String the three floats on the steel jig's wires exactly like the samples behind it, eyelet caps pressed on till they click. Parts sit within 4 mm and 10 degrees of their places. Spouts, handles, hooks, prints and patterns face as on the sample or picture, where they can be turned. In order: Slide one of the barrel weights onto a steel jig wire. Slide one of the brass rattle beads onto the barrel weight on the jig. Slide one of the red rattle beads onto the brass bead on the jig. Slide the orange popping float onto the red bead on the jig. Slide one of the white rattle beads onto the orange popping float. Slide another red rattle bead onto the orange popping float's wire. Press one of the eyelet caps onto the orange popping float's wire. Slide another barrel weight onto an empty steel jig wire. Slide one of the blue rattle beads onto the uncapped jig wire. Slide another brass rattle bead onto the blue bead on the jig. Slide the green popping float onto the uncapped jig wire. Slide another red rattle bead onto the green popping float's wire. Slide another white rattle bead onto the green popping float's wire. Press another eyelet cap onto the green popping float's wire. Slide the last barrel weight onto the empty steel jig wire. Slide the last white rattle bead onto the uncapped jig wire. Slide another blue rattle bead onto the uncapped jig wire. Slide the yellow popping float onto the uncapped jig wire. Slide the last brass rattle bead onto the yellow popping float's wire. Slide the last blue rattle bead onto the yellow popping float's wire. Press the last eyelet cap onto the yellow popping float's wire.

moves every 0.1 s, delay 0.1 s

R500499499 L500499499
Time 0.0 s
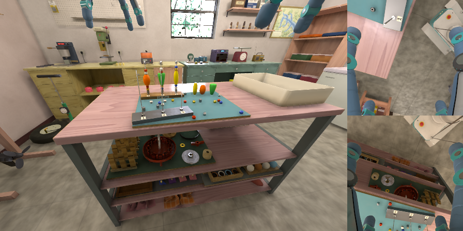C530 R536490284500600500403500525126t500427623i572500623m500572623r428500623e604453264 L458484339499600499597501475126t500573623i573500623m500427623r427500623e396442304 E515530

R500496499 L500496499
R500489499e499496501 L500489499e500501503
R500481499e498491502 L500480499e500498505
R499476499e498485502 L499475499e501492504
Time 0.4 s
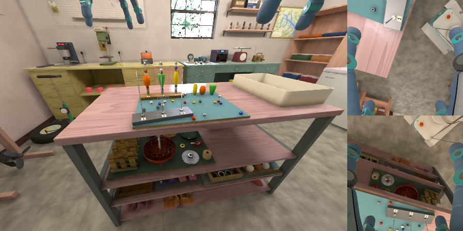C530 R537486284500600500403500525126t500427623i572500623m500572623r428500623e604452264 L458481339499600499597500475126t500573623i573500623m500427623r427500623e397443305 E515530

R499475499e498483502 L499475498e501489503
R500476498e498483501 L499477499e501488503
R500478499e499483501 L500478499e501487503
R500480499e499484501 L500480499e501487503
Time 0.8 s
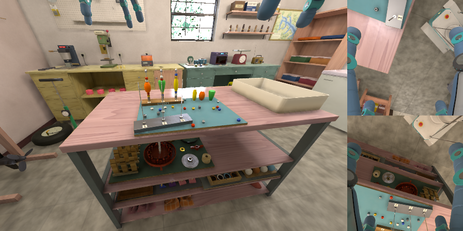C531 R539494286500600500403500525126t500427623i572500623m500572623r428500623e606463267 L461489341499600499597500476126t500573623i573500623m500427623r427500623e400455307 E515530

R500485499e500488501 L500485499e500491502
Re500496501 Le501497502
hold
hold
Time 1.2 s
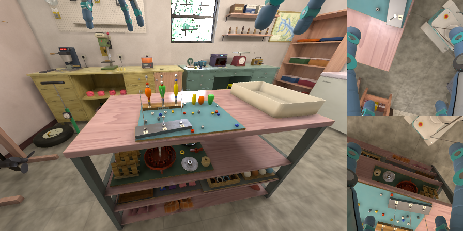C531 R542495285500600500403500524126t500427623i572500623m500572623r428500623e608463267 L463489340499600499597501476126t500573623i573500623m500427623r427500623e402456307 E515530

hold
hold
B501500501
B509500509
B523500524
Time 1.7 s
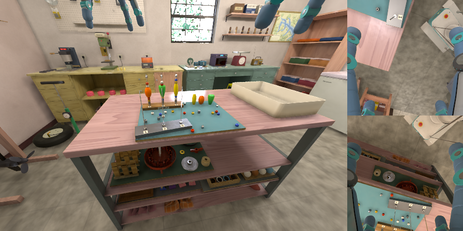C531 R542494285500600500403500524126t500427623i572500623m500572623r428500623e608463269 L463489340499600499597501476126t500573623i573500623m500427623r427500623e402456308 E515530

R499500503 B537501540
L499502506 B548502552
L498500502 B556503560
B558504559
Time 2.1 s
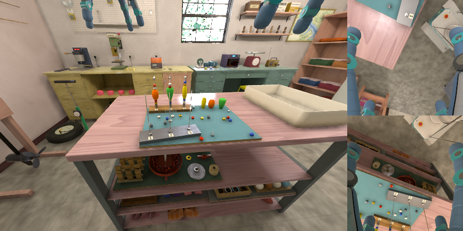C530 R539489289500600500403500522126t500427623i572500623m500572623r428500623e606458272 L459483342499600499597501478126t500573623i573500623m500427623r427500623e400451308 E515530

B554506549
B547507537
R499498499 B536509517
R500498497 L501498497 B521510497
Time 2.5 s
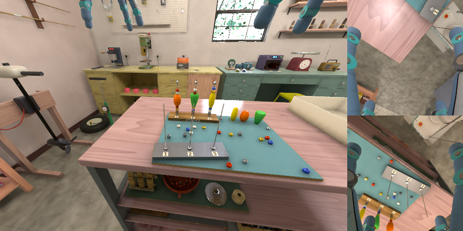C530 R537489291500600500402500522126t500427623i572500623m500572623r428500623e604458276 L457484343499600499598500478126t500573623i573500623m500427623r427500623e397451308 E515530

B507511486
B501511495
B502510521
B503510540
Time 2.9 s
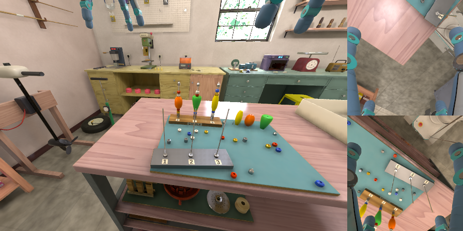C530 R538494288500600500403500524126t500427623i572500623m500572623r428500623e604463271 L459488343499600499597501476126t500573623i573500623m500427623r427500623e398456310 E515530

L497501504 B504511550
R500499501 L499499500 B506512560
B507515561
B507518558
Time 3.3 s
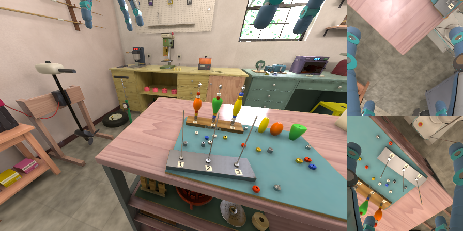C530 R533489288500600500402500520126t500427623i572500623m500572623r428500623e599459277 L451484339499600500598501481126t500573623i573500623m500427623r427500623e390452301 E515530

R499499501 B508520559
B509522558
B509525547
B508528535
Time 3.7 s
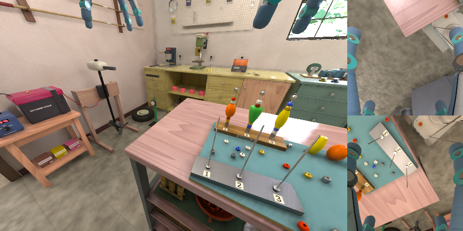C530 R539491288500600500402500520126t500427623i572500623m500572623r428500623e606460275 L458486339499600499598500480126t500573623i573500623m500427623r427500623e398454302 E515530

B507529529
B507531523
B507532514
hold
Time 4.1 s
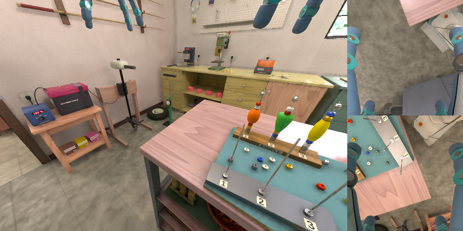C530 R538488288500600500403500523126t500427623i572500623m500572623r428500623e604457271 L458482341499600499597500477126t500573623i573500623m500427623r427500623e398450307 E515530

hold
L502498497
hold
hold
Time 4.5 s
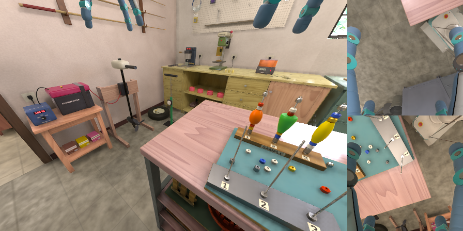C530 R541493284500600500403500525126t500427623i572500623m500572623r428500623e607462266 L463488340499600499597501475126t500573623i573500623m500427623r427500623e401455307 E515530

R500499500
hold
L500498499
hold
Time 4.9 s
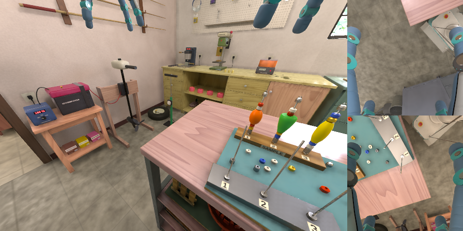C530 R541493285500600500403500525126t500427623i572500623m500572623r428500623e607462266 L463488341499600499597501475126t500573623i573500623m500427623r427500623e402456308 E515530

hold
B500500500 E496500
E477502
E447505
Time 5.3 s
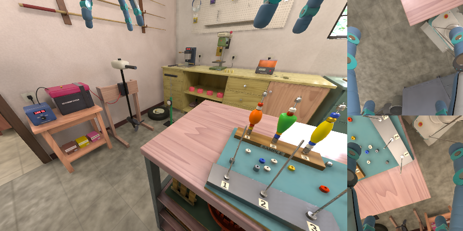C531 R542493283500600500403500525126t500427623i572500623m500572623r428500623e608462264 L464488338499600499597500475126t500573623i573500623m500427623r427500623e403455304 E514530

R500498498 L502499499 E413508
R503499500500501500500 L504500502500501500500 E387511
R502499499 E376512
L499497496500500500500 E381511
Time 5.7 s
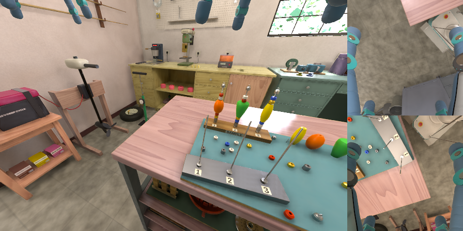C531 R531492290500600500400500502126t500427623i572500623m500572623r428500623e600460287 L442487325500600499600500499126t500573623i573500623m500427623r427500623e391454278 E497532

R498498497500499500500 E402509
L499499498500499500500 E436506
L499500500
hold
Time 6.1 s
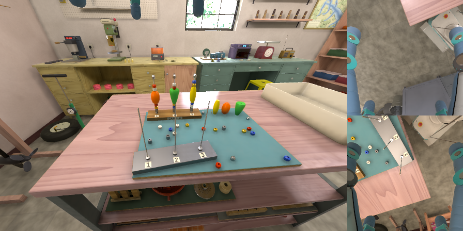C534 R491492301500600500411500454126t500427623i572500623m500572623r428500623e553461332 L396487290500600499589500546126t500573623i573500623m500427623r427500623e373454225 E470534

hold
hold
hold
hold
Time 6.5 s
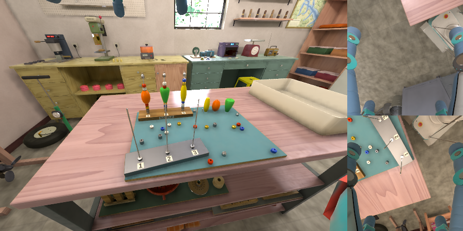C534 R486492300500600500415500448126t500427623i572500623m500572623r428500623e546461335 L392487282500600499585500553126t500573623i573500623m500427623r427500623e374454215 E468534

R504501503500498500500t500502500i498500500m500498500r502500500
R509502507500497500500t500511500i489500500m500489500r511500500e513497502
R514505511500496500500t500512500i488500500m500488500r512500500e523492503
R516508513501494500500t500511500i489500500m500489500r511500500e527491503
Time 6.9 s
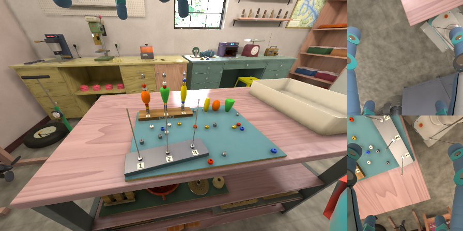C534 R489493302500600500416500445119t500433624i566500624m500566624r434500624e551460336 L392487282500600499585500553126t500573623i573500623m500427623r427500623e374454215 E468534

R518511516500493500500t500507499i490500499m500490499r510500499e529494502
R520514518500493500500t500506500i489500500m500489500r511500500
R522516519500493500500t500505500i489500500m500489500r511500500
R523517520500493500500t500506500i488500500m500488500r512500500
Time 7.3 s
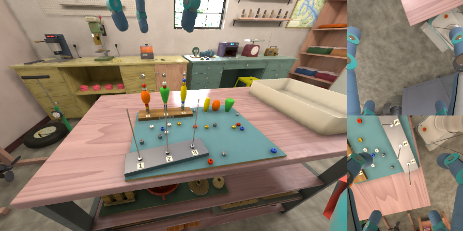C534 R497499310500600500423500437096t500444623i553500623m500553623r447500623e564460337 L392487282500600499585500553126t500573623i573500623m500427623r427500623e374454215 E468534

R523518520500493500500t500507500i489500500m500489500r511500500
R523518520500492500500t500508500i489500500m500489500r511500500
R523518520500492500500t500508500i488500500m500488500r512500500
R523519520500493500500t500508500i488500500m500488500r512500500
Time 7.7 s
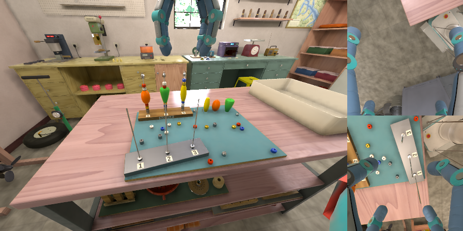C534 R506507319500600500430500428076t500452623i541500623m500541623r459500623e578466336 L392487282500600499585500553126t500573623i573500623m500427623r427500623e374454215 E468534

R522519519500493500500t500508500i488500500m500488500r512500500
R522519519501493500500t500512500i487500500m500487500r513500500
R522519519501493500500t500512500i489500500m500489500r511500500
R522520519500493500500t500512500i494500500m500494500r506500500
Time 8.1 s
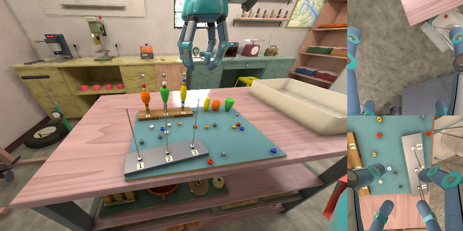C534 R515515327500600500437500422055t500461623i529500624m500529624r471500624e587469334 L392487282500600499585500553126t500573623i573500623m500427623r427500623e374454215 E468534

R521520519500493500500t500513500i496500500m500496500r504500500
R521520519500493500500t500504499i493500498m500493498r507500498
R521521519500492500500t500511496i482500492m500482492r518500492
R522521519500492500500t500502499i497500499m500497499r503500499
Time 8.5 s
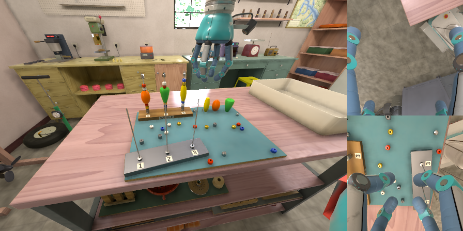C534 R524524336500600500446500416034t500475623i522500623m500522623r478500623e596471330 L392487282500600499585500553126t500573623i573500623m500427623r427500623e374454215 E468534

R521521518501493500500t500509497i492500496m500492496r508500496
R521521518501493500500t500499502i509500504m500509504r491500504
R519521517500493500500
R517520515500493500500
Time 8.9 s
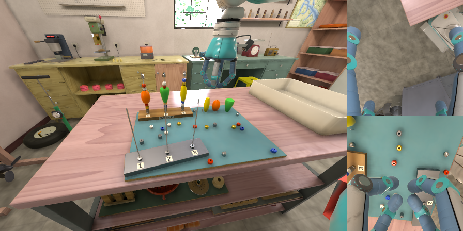C534 R534536345500600500457500410021t500480622i515500621m500515621r485500621e604474326 L392487282500600499585500553126t500573623i573500623m500427623r427500623e374454215 E468534

R515518513500493500500t500499501
R514515511500494500500
R511511508501495500500
R507508506501496500500
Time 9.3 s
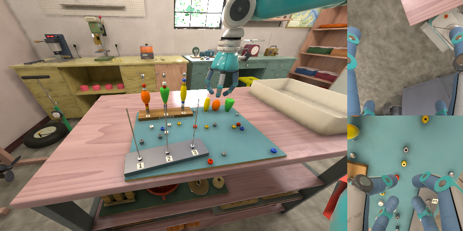C534 R540543350500600500466500406029t500478623i521500623m500521623r479500623e606475325 L392487282500600499585500553126t500573623i573500623m500427623r427500623e374454215 E468534

R504504503
hold
hold
hold
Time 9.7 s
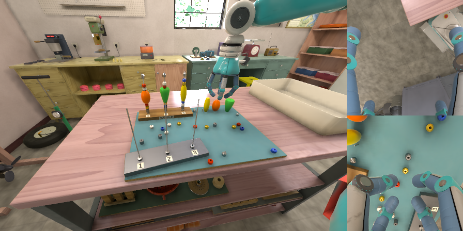C534 R542546352500600500469500405029t500478623i521500623m500521623r479500623e607476324 L392487282500600499585501553126t500573623i573500623m500427623r427500623e374454215 E468534

hold
hold
R500497499
hold
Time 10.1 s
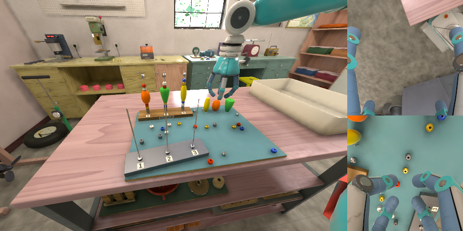C534 R542545352500600500469500405029t500478623i521500623m500521623r479500623e607476324 L392487282500600499585501553126t500573623i573500623m500427623r427500623e374454215 E468534

hold
hold
R501506498
R502516498
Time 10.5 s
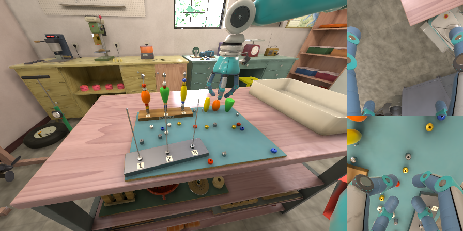C534 R541545352500600500469500405029t500478623i521500623m500521623r479500623e607476324 L392487282500600499585501553126t500573623i573500623m500427623r427500623e374454215 E468534

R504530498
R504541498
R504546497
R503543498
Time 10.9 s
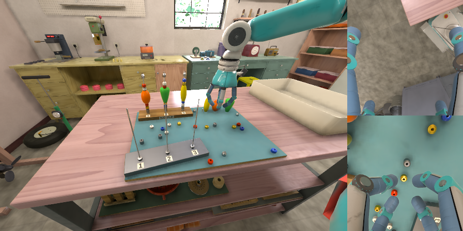C534 R543558352500600500469500405029t500478623i521500623m500521623r479500623e606482324 L392487282500600499585500553126t500573623i573500623m500427623r427500623e374454215 E468534

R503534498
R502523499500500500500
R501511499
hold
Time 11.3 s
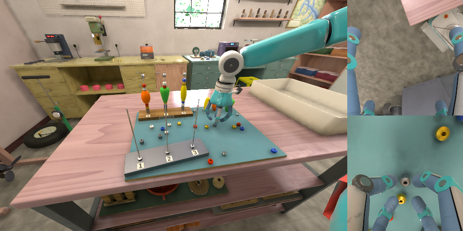C534 R544573351500600500469500405029t500478623i521500623m500521623r479500623e604490324 L392487282500600499585501553126t500573623i573500623m500427623r427500623e374454215 E468534

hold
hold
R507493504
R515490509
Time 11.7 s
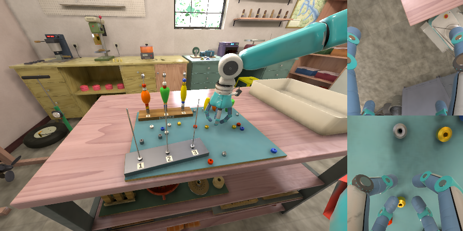C534 R544574351500600500469500405029t500478623i521500623m500521623r479500623e604491324 L392487282500600499585501553126t500573623i573500623m500427623r427500623e374454215 E468534

R526492515
R533498518
R529503515
R519507510
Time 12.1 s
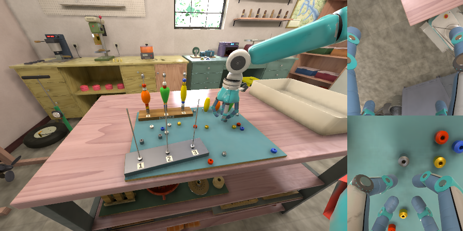C534 R555572358500600500469500405029t500478623i521500623m500521623r479500623e609486321 L392487282500600499585501553126t500573623i573500623m500427623r427500623e374454215 E468534

R509505505
hold
hold
hold
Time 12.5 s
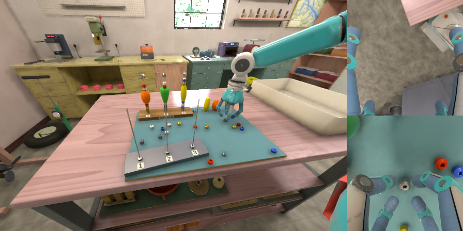C534 R559574360500600500469500405029t500478623i521500623m500521623r479500623e610487321 L392487282500600499585501553126t500573623i573500623m500427623r427500623e374454215 E468534

R500506499t500505500i495500500m500495500r505500500
R499513499
R500513499t500505500i494500500m500494500r506500500
R500509499t500505500i494500500m500494500r506500500
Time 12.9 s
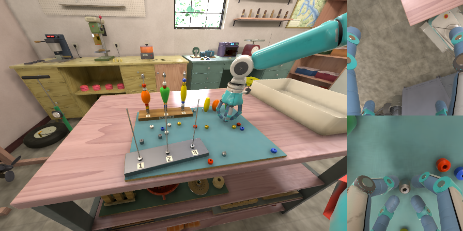C534 R558577360500600500469500405023t500482623i519500624m500519624r481500624e609489321 L392487282500600499585500553126t500573623i573500623m500427623r427500623e374454215 E468534

R500504500t500505500i494500500m500494500r506500500
Rt500505500i494500500m500494500r506500500
Rt500505500i494500500m500494500r506500500
R501498499t500501500i497500499m500497499r503500499
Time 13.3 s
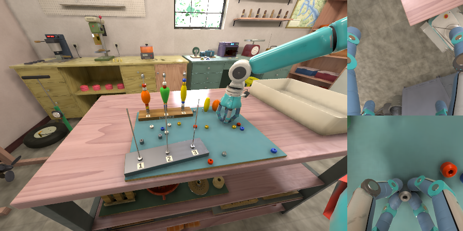C534 R558580360500600500469500405012t500487624i513500624m500513624r487500624e608491321 L392487282500600499585500553126t500573623i573500623m500427623r427500623e374454215 E468534

R501496499t500503498i494500497m500495497r505500497
R500491499
R496484497i495500497
R491479493m500496498
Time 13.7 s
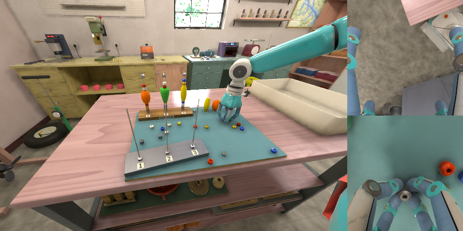C534 R558578360500600500469500405011t500487624i512500624m500512624r487500624e608490321 L392487282500600499585501553126t500573623i573500623m500427623r427500623e374454215 E468534

R481472487
R473466483
R468463480
R465463477
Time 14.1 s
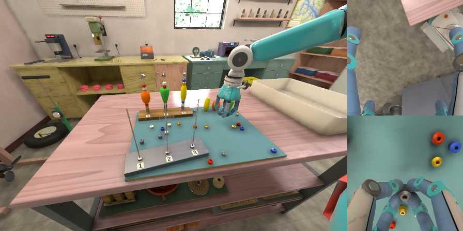C534 R549565354500600500469500405011t500487623i513500624m500512624r488500624e608484323 L392487282500600499585501553126t500573623i573500623m500427623r427500623e373454215 E468534

R463464475
R462465475e482493512
R462467475
R461468474
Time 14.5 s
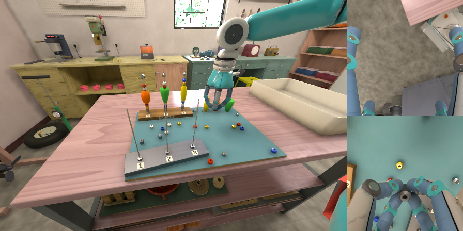C534 R533550344500600501469501405011t500487623i513500624m500512624r488500624e600481328 L392487282500600499585501553126t500573623i573500623m500427623r427500623e374454215 E468534

R460469474
R459471474
R458472473
R458474473
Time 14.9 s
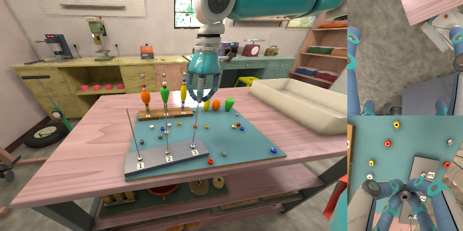C534 R515538332500600500469500405011t500487623i513500624m500512624r488500624e585482334 L392487282500600499585501553126t500573623i573500623m500427623r427500623e374454215 E468534

R458476472
R457477471
R456480471
R455484471500500501500
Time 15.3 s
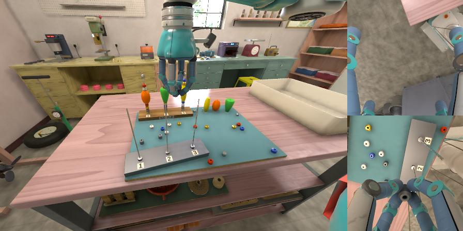C534 R499529322500600500469500405011t500487623i513500624m500512624r488500624e569481337 L392487282500600499585501553126t500573623i573500623m500427623r427500623e374454215 E468534

R457489472
R460494473
R469498479
R480501486
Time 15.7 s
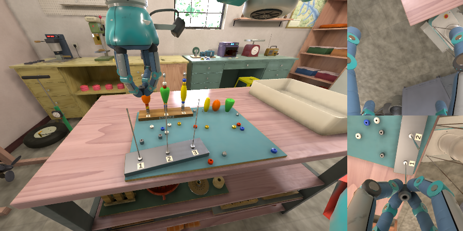C534 R478524309500600500469500405011t500487623i513500624m500512624r488500624e543481334 L392487282500600499585501553126t500573623i573500623m500427623r427500623e374454215 E468534

R491501493
R498500497
hold
hold
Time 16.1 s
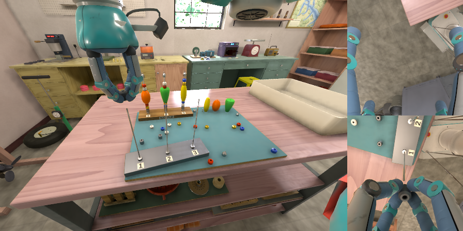C534 R474525306500600500469500405011t500487623i513500624m500512624r488500624e540481333 L392487282500600499585501553126t500573623i573500623m500427623r427500623e374454215 E468534

hold
hold
hold
R502499499i495499498m500497499r504499498
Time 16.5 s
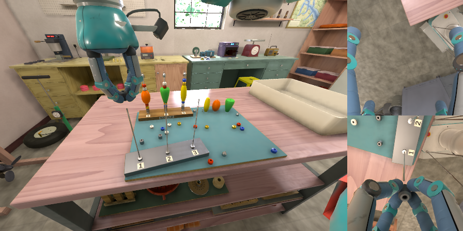C534 R474525306499600500469500405011t500487623i513500624m500512624r488500624e541481333 L392487282500600499585501553126t500573623i573500623m500427623r427500623e374454215 E468534

hold
hold
hold
R499502500
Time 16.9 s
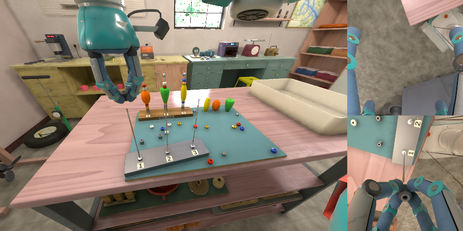C534 R474525306499600500469500405011t500487623i513500624m500512624r487500624e541481334 L392487282500600499585501553126t500573623i573500623m500427623r427500623e374454215 E468534

R498506500
R499508499
R500508499
R500508499
